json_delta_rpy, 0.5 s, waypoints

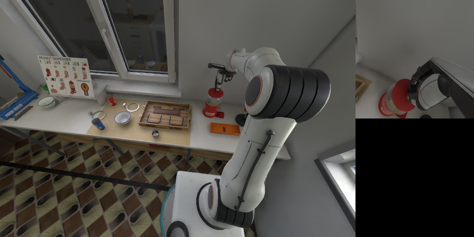R 746 -43 1061, 0 1 -100, 99 -15 -1, 22, tips 21 44 176, 33 88 177, 8 87 177, -15 61 79, -31 59 72. Base. Camera 16 165 1589, 61 7 -79, 11 -99 0

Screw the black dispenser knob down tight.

{"arm": {"position": {"x": 0.9, "y": 0.1, "z": -0.1}, "rotation": {"roll": -0.7, "pitch": -0.1, "yaw": -30.3}, "grip": 0.05, "thumb": {"thumb_x": 2.5, "thumb_y": 13.1, "thumb_z": -3.3}, "index": {"index_x": -1.0, "index_y": -5.1, "index_z": -1.6}, "middle": {"middle_x": 0.0, "middle_y": -5.2, "middle_z": -2.0}, "ring": {"ring_x": -0.4, "ring_y": 0.6, "ring_z": -0.4}, "little": {"little_x": 0.8, "little_y": -0.4, "little_z": 0.4}}, "base": {"forward": -0.1, "left": -0.1, "turn_left": 0.0}}
